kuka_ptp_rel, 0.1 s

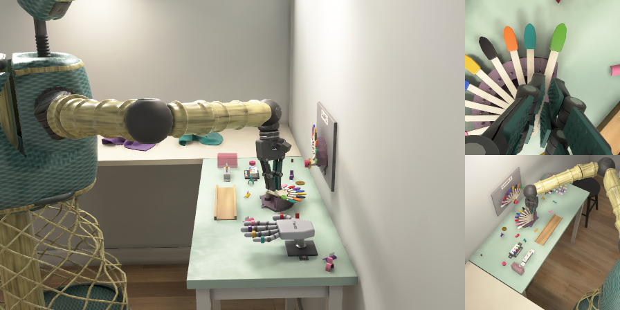R joints 118 72 57 106 -92 -87 121, 675 -529 77, 0 -18 -98, -100 -2 0, 8. Torso joints 555. Camera -7 -1924 677, 35 89 -31, 93 -37 -2

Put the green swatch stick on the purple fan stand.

PTP_REL {A1 -0.11, A2 -0.03, A3 -0.10, A4 -0.09, A5 -0.05, A6 0.19, A7 -0.04}
GRIP(4.9)
